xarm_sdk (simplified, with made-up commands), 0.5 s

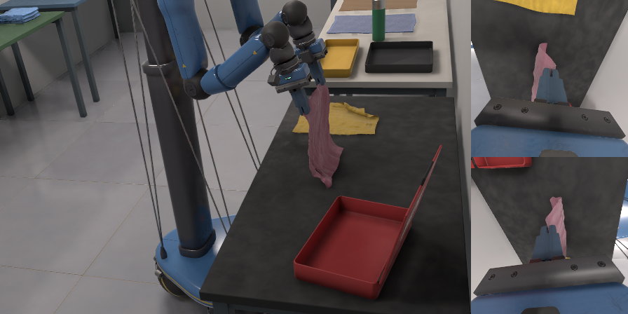R 454 -264 242, 30 1 -95, -95 -3 -30, 2. L 446 -55 241, 31 1 -95, 95 3 31, 2. Base. Camera 886 -1685 923, -37 80 -48, 93 36 -11
right.set_servo_cartesian([454.4, -264.4, 242.0, -162.3, -0.1, -87.9])
right.set_gripper_position(21)
left.set_servo_cartesian([446.4, -55.0, 241.1, 162.2, 0.0, 91.9])
left.set_gripper_position(22)
base.move(0.0, 0.0, 0.0)

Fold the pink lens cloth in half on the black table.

right.set_servo_cartesian([433.1, -265.6, 227.4, -163.8, 0.0, -87.9])
right.set_gripper_position(0)
left.set_servo_cartesian([425.3, -55.7, 226.0, 164.0, 0.0, 91.9])
left.set_gripper_position(0)
base.move(0.2, 0.0, 0.0)
